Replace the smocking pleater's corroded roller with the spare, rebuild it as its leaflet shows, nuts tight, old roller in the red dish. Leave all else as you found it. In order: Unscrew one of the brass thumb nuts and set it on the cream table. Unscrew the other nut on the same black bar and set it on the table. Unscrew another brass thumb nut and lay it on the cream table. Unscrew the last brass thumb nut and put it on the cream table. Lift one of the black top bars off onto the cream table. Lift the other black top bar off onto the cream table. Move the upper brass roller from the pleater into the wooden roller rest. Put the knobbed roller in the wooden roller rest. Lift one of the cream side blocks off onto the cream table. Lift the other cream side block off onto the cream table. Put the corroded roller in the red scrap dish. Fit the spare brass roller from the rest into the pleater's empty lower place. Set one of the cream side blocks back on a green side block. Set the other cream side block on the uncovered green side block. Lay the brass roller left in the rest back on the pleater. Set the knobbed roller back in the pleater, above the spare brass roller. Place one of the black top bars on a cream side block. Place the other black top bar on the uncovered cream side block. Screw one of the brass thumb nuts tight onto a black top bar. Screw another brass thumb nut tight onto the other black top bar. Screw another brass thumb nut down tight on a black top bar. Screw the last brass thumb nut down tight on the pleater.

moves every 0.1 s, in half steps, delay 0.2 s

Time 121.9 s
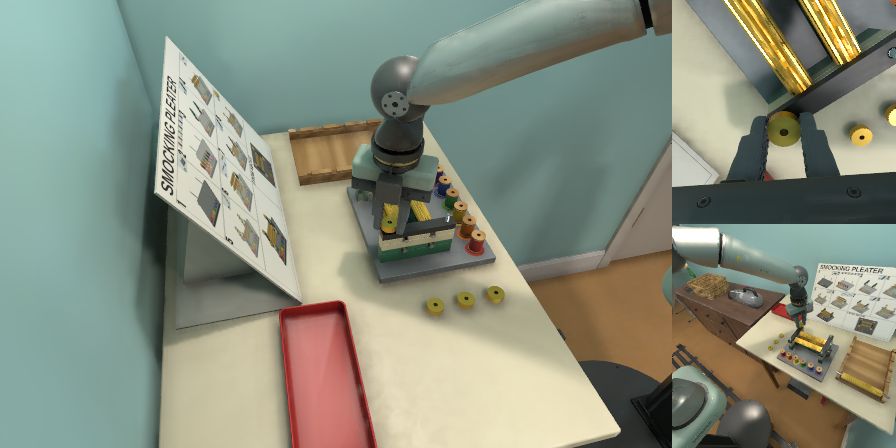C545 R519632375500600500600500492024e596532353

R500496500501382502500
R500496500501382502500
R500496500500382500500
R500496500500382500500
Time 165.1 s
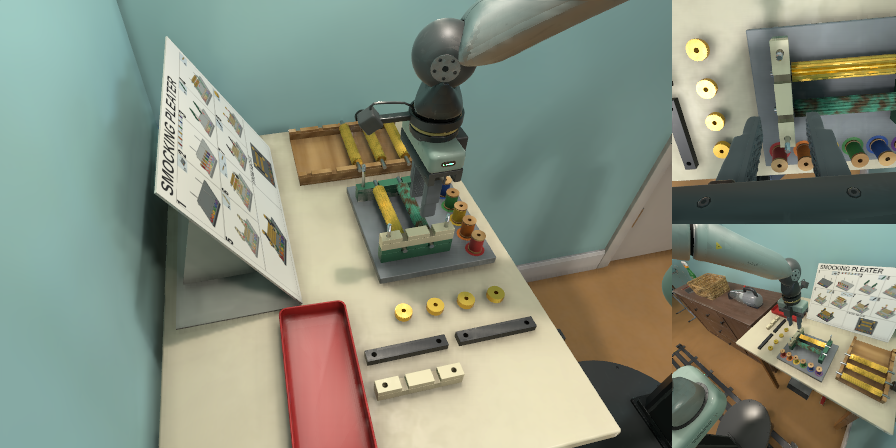C545 R530623378500600500478500597034e610522366

R500516500
R500534500
R500548500
R500554500
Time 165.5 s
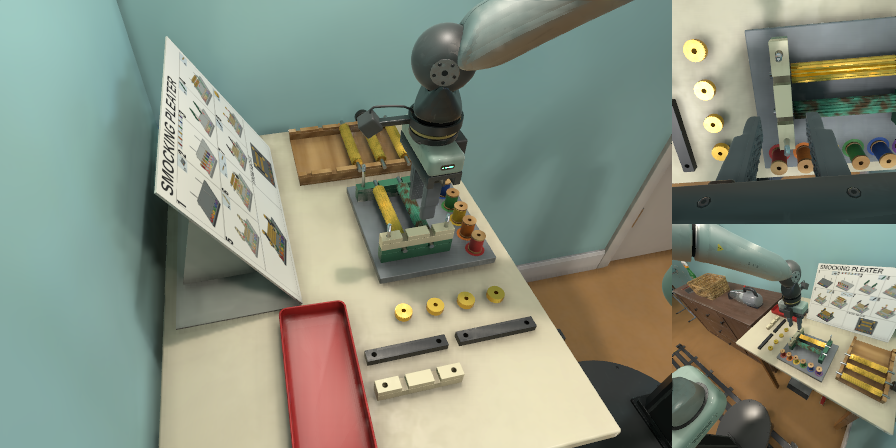C545 R530626378500600500478500597034e608523366

R500550500
R500544500
R499532498
R500520500500500500490
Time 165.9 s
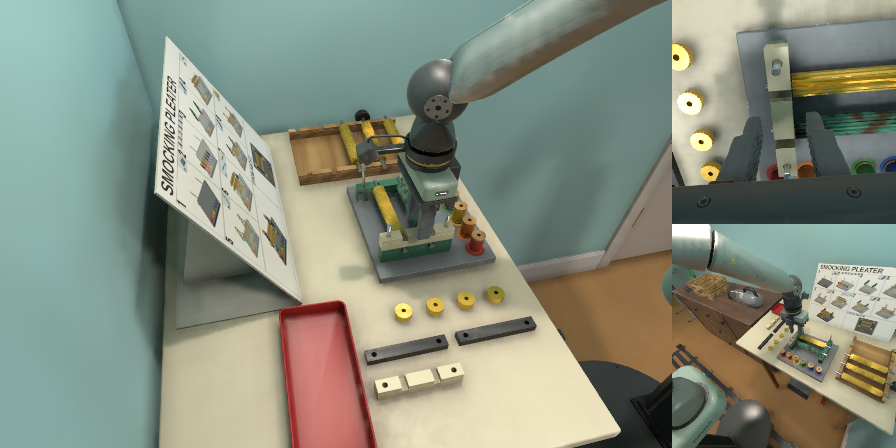C545 R530637378500600500478500597034e603526367

R502508499
R500502500
hold
R500500500500500500475
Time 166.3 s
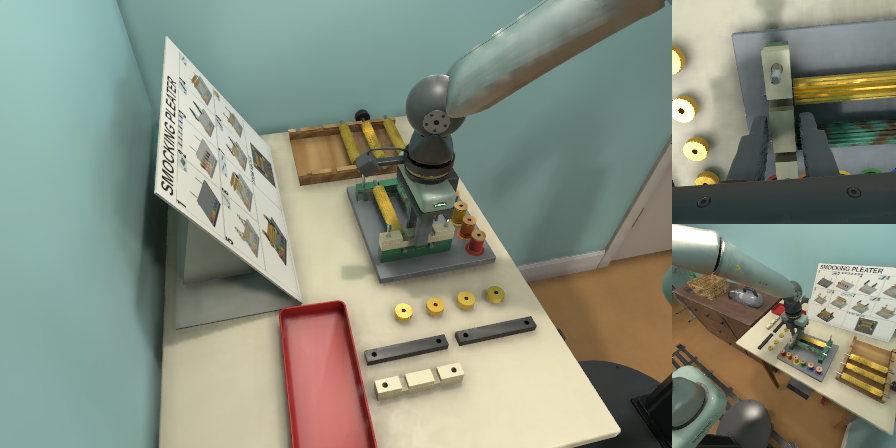C545 R530640378500600500478500597024e602527367

hold
hold
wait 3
R500488500
R500476500
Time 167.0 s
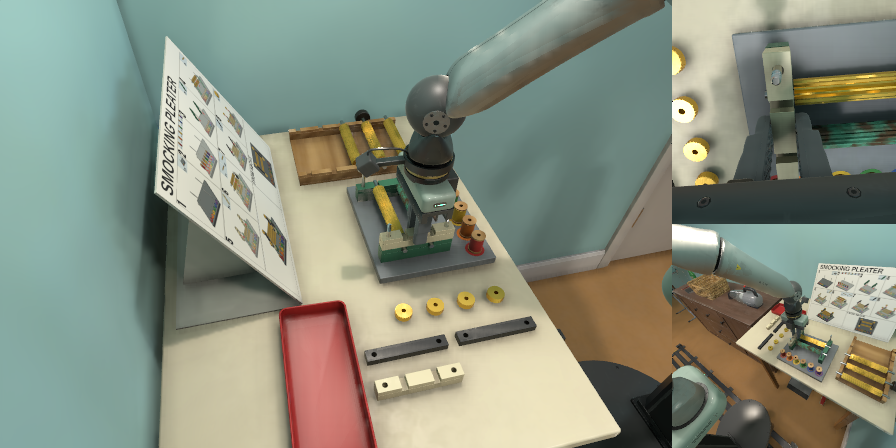C545 R530640378500600500478500597017e602527367

R500462500
R500454500
R500450500
R502450496
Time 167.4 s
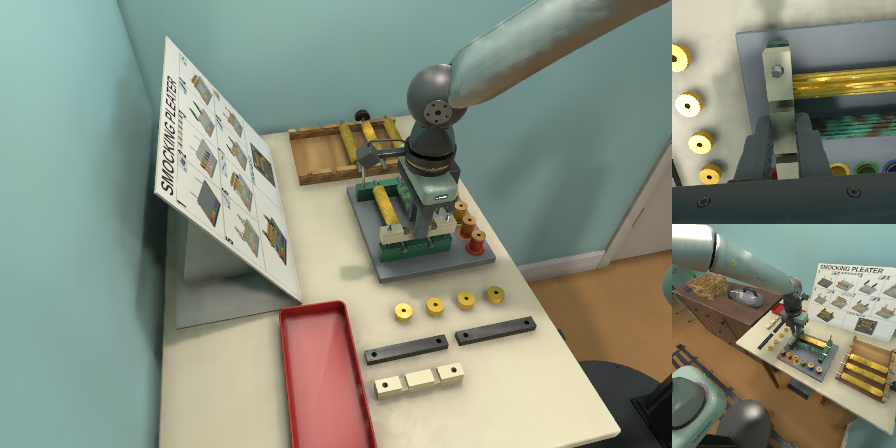C545 R530632378500600500478500597017e605525366

R513452478
R527458456
R542482431
R551510414
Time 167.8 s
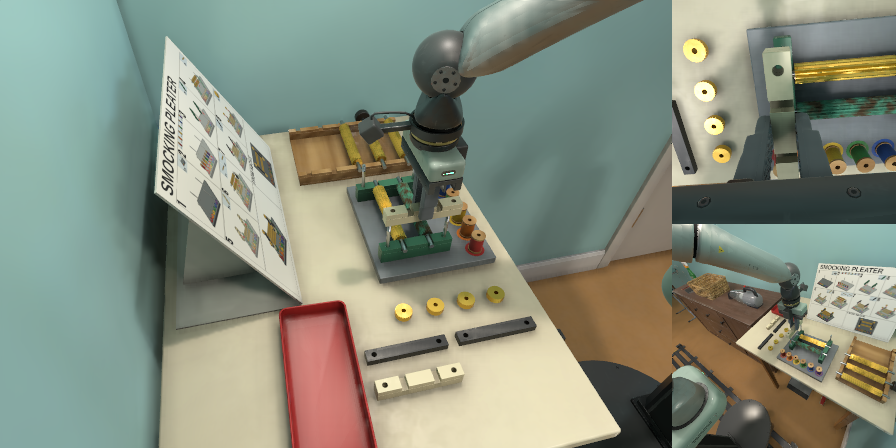C545 R533622373500600500478500597017e612520363

R554528407
R555538409500500500500
R555544412
R554544412
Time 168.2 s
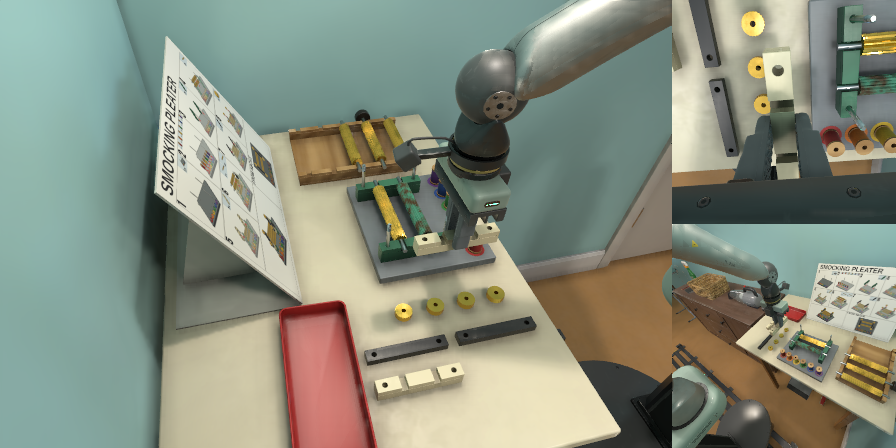C545 R543626356500600500478500598017e619516356

R553544413
R550546416
R536556439
R521562464
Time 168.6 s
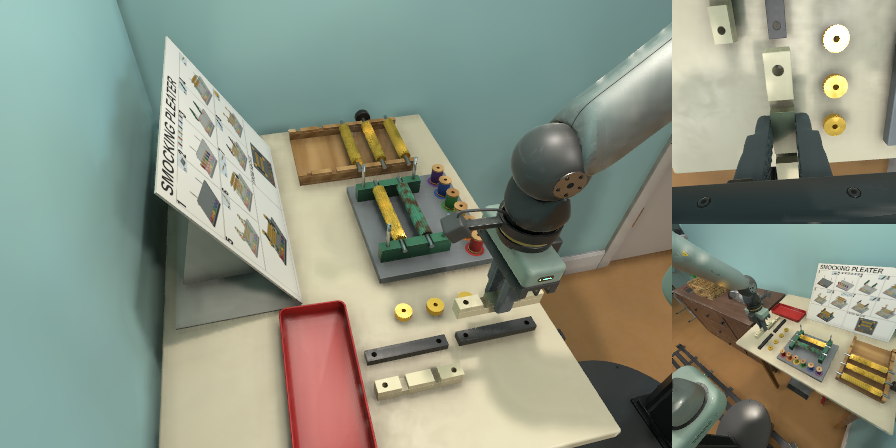C545 R555636337500600500478500597017e620516350

R509554483
R504542495
R501528502
R498518501
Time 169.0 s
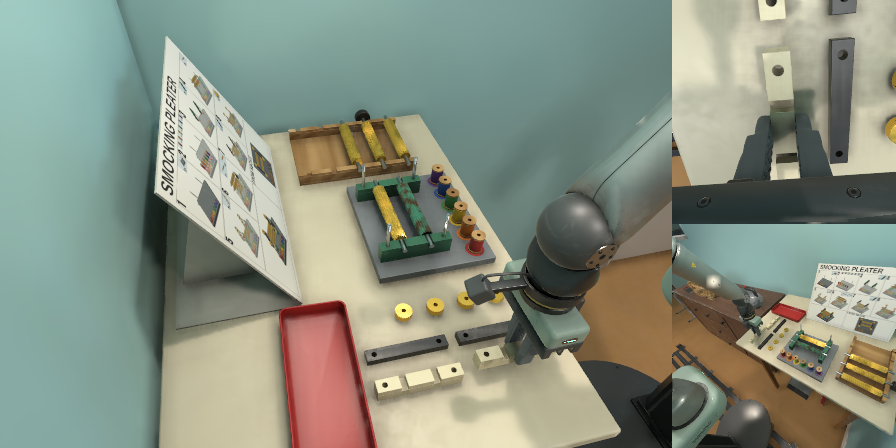C545 R560649330500600500478500598017e613519347

R500508500
R500502500
hold
hold
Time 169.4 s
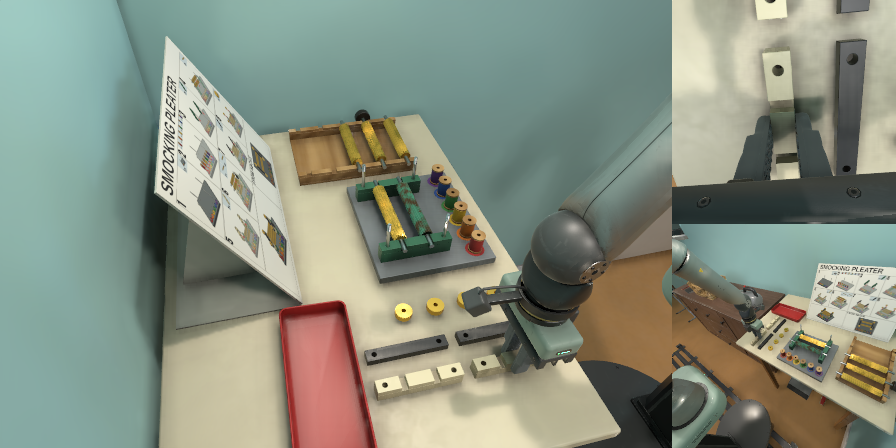C545 R560652330500600500478500597017e611521346

R500500500
hold
hold
hold
R500500500500500500517
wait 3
R500492500
